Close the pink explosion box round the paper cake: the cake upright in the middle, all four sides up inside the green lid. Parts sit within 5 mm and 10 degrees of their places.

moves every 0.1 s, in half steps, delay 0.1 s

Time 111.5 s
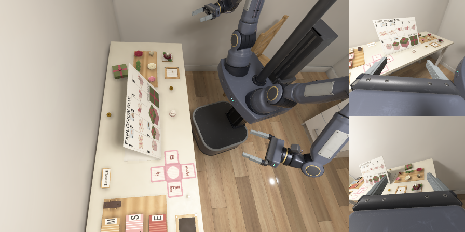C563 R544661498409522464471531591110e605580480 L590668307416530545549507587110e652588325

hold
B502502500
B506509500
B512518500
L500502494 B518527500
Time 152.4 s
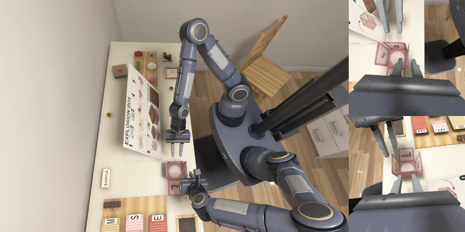C563 R519706299502575434400499496027e527608394 L529707278489581558599510505024e584599236

R551506464513500512500 L460508431521500490500
R544510465512502511500 L465522430516500491500
R528516468508502509500 L475534430512500492500
R516524476 L487546438507500496500
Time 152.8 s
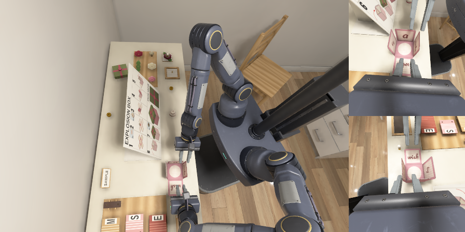C563 R528707292495580441400491496027e535597373 L521709263495573568600502505018e578609228

R506524482501500502474 L497554450
R502514490 L501550473
R500504497 L501538492
L501522502
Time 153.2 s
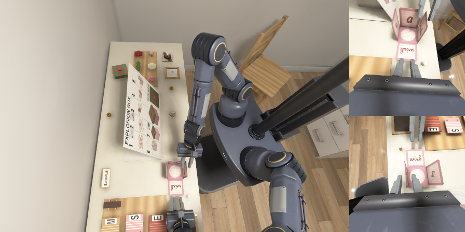C563 R530712288493581442401489496027e535598363 L520720253496570571600500505018e574620223

L501508502
hold
hold
hold
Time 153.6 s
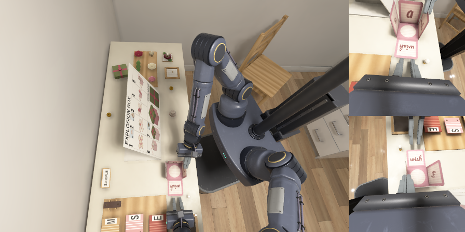C563 R530712287493581442401489496000e535598363 L520723252496571571600500505018e573622222

hold
hold
R502498506494500500500 L505496503500502500500
R502496509487500498500 L507496505
R502496514480498498500 L505498506
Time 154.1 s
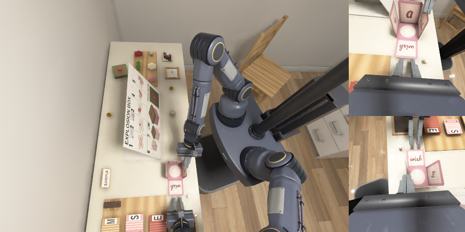C563 R530712288494580440401489496000e534598364 L520723252497571571600500504018e573622222

R500494518475498498500 L501498507
R500496518473500499500 L500498513e500504497
R499496517475500498500 L500498518
R500498513480500498500 L501498523
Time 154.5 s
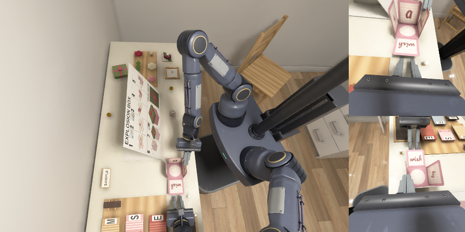C563 R530711291495568427401489498000e524608379 L520723254497571571600500504018e573622222

R501498510487500500500 L501498526
R502500506493500501500 L501498520
L502498514
L499498508
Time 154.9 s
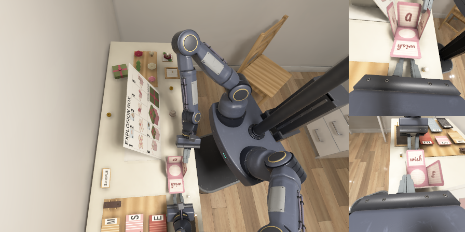C563 R529710293495560421401490499000e519616390 L520723259497571571600500504018e572621223

hold
L501500502
hold
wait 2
R502502496507500499500 L501498502
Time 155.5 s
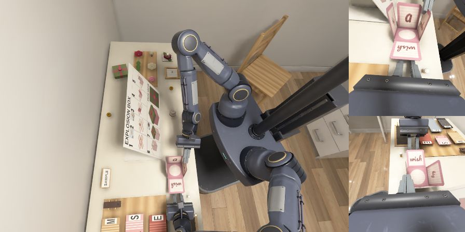C563 R529710293495561421401490499000e519616390 L520723260497571571600500504018e572621223

R501504492516500500500 L501498504
R502504487521500500500 L501498504
R503506485524502501500 L501498504
R503508485527502501500 L500498506
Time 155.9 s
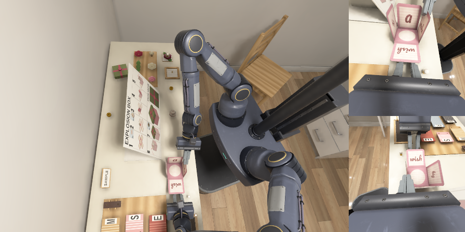C563 R529711291495568427401490498000e523609382 L520723260497571571600500504018e572621223

R503508485527500501500 L501498507
R502506487521500500500 L502496509
R502504493511500501500 L501490510
L500480513
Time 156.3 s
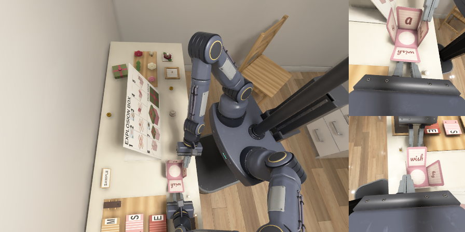C563 R530712288494580441401489496000e533599365 L520723261497571571600500504018e572621224

R502500499500500500500 L500474518
L499472530
L500474540
L500482550
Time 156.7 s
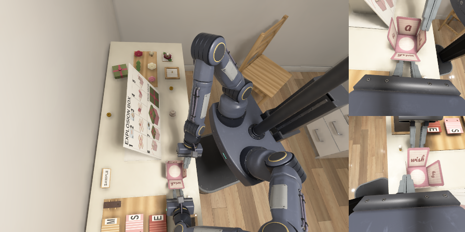C563 R530712287493581442401489496000e535598363 L520718265497571571600500504018e573617226

L500492555
L498504557
L500514555
L500522552
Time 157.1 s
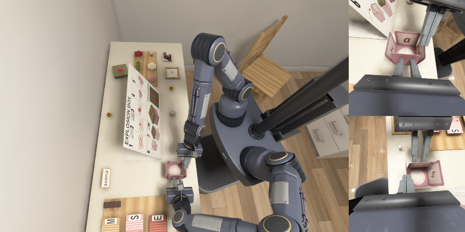C563 R530712287493581442401489496000e535598363 L519716276497571571600500504018e571615229

L499528548
L499528535
L501526523
L502518512500498500500
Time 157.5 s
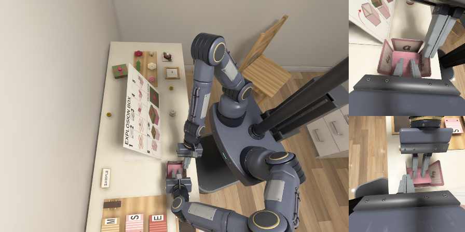C563 R530712287493581442401489496000e535598363 L519722286497571571600500504018e566618232

L501510504
hold
hold
R501500502
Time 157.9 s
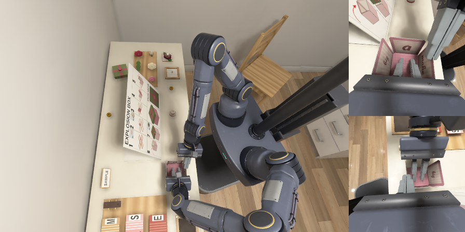C563 R530712287493581442401489496000e535598363 L519724287497570571600500505018e565620231

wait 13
L499486490
L498468476
L500452460
L503448448500500500508
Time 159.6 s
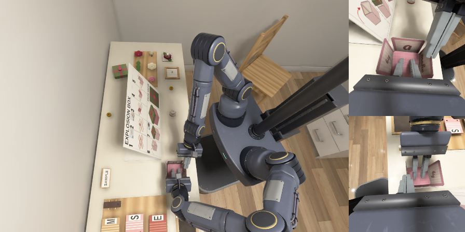C563 R529712287494581442401489496000e535598363 L518721285497571571600500505018e567618231

L504446439497500500500
L504446439
L503454458494500500500
L502464477492500499500
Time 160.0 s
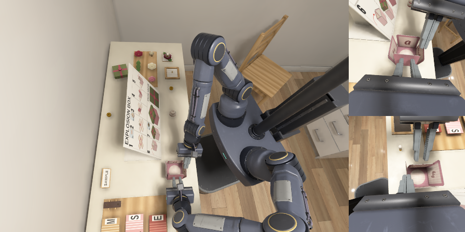C563 R530712287493581442401489496000e535598363 L519710273496571570600500505018e574611230

L502478496
hold
hold
hold
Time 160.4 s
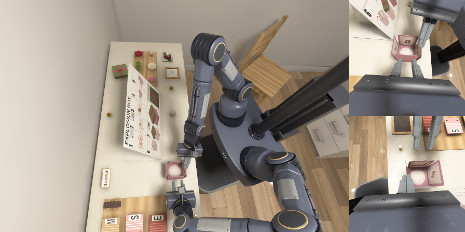C563 R530712287493581442401489496000e535598363 L519705270497574567600500505026e577607232

hold
R501500502500500500524 L502508487500500500540
L502518472503502500540
L502526456504502502540
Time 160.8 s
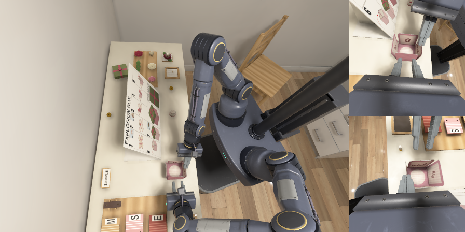C563 R530712287494581442401489496000e535598363 L519707268497574567600500505026e577608232

R503498503 L503530451506500500540
R503480516 L503526458506500500540
R503460531502500499500 L504518473503500500540
R497454552505504488500 L502508487500500500532
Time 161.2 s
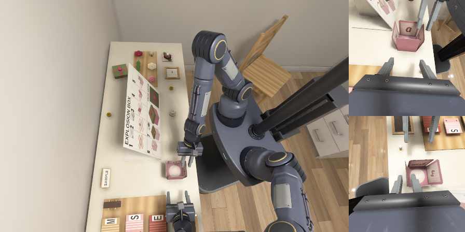C563 R530709290494582442401489496024e535597365 L519713258497571570600500504078e575614226

R490464569510508478532
R480480585513518481500
R481494592514528488500
R482502596516532491500e541478536
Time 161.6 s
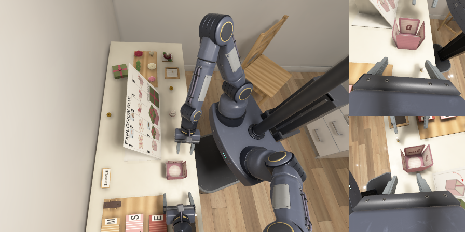C563 R527703305498586449400501506056e541592381 L519713257497571570600500504102e575615225

R481504598515534493500e541482530
R478506598516534494500e542482522
R481504598516534494500e543482516
R482504596516534494500
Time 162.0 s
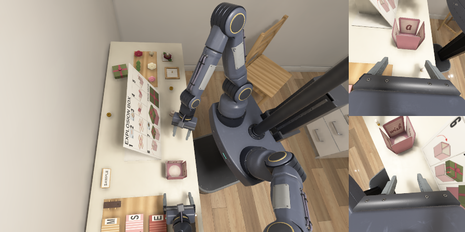C563 R522704326492591460405505530056e551588388 L519713257497571570600500504102e575615225

R482504596516534494500
R482504596516534494500
R482504599516534494500
R482504596516532494500
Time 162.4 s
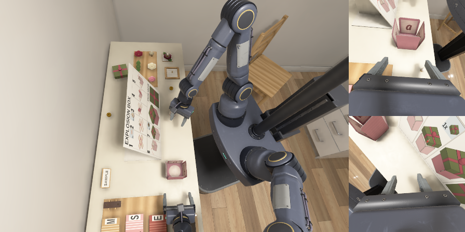C563 R518705347488596474416504554056e559585391 L519713257497571570600500504102e575615225

R482508594516532494500
R485524584513528494500
R489540564510522497500
R494548536507512499500
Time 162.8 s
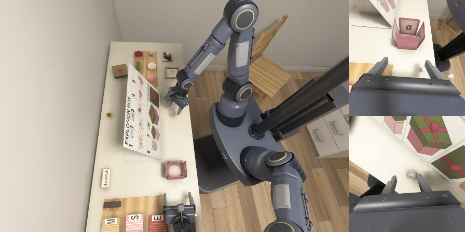C563 R515709365488598486430502571056e561584392 L519713257497571570600500504102e575615225

R499544511
R501528502
R501508502500500500500
hold
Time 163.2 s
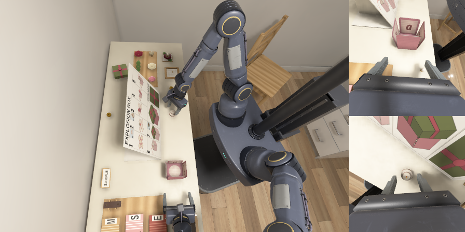C563 R514717368488599488433500574056e552587389 L519713257497571570600500504102e575615225

hold
R502500499
hold
R503502500
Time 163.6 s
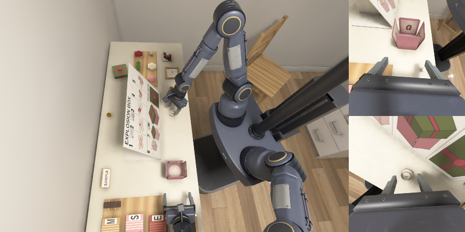C563 R514717368488599488433500574056e552587389 L519713257497571570600500504102e575615225

R503512500
R503524500500500500491
R503534500
R503536500
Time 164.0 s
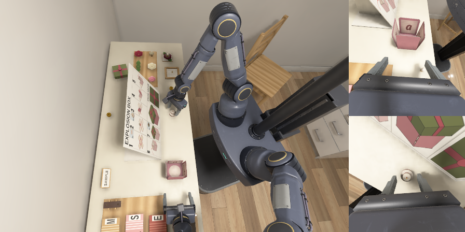C563 R514721368488599489433500574056e548589387 L519713257497571570600500504102e575615225

R503532500
R503524500
R501512502
R501504502
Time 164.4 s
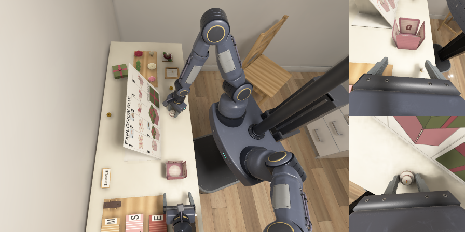C563 R515727368488599488433500574047e541593386 L519713257497571570600500504102e575615225

hold
hold
R503498500498500501497
hold
hold
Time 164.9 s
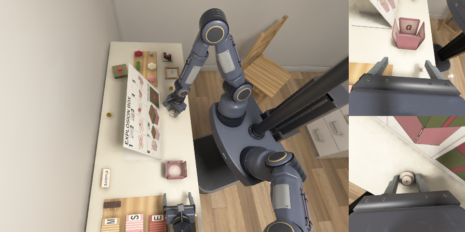C563 R515727368488599488433500574047e540594386 L519713257497571570600500504102e575615225

R500500500
R500500500501500502497
hold
R503498500500500500497
